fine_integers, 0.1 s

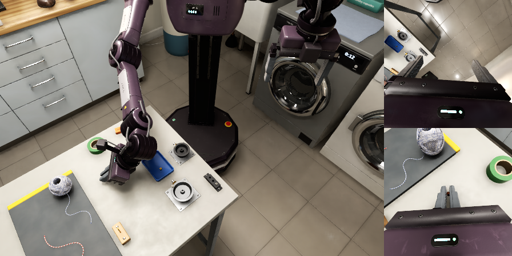R 689 -267 23, 11 -67 -74, -99 -17 0, 7. L 546 240 352, 0 0 -100, 0 100 0, 110. Camera 1044 45 763, -61 -6 -79, -10 100 0
68927,-26726,2279,19526,-16504,7638,659,54602,24046,35227,1,-31399,-10,11000

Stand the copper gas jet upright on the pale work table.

68930,-26504,2219,17791,-14977,9520,406,54583,24067,35233,0,-31397,8,11000
